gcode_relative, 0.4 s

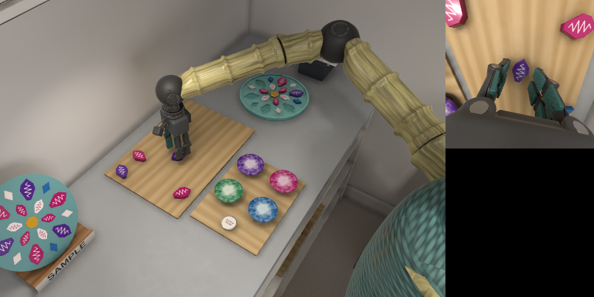R 839 -31 859, -1 0 -100, 97 -23 -1, 47. Base. Camera 142 542 1823, 45 -51 -74, -75 -66 0

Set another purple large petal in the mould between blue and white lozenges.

G91 G1 X0.2 Y-0.4 Z-5.7
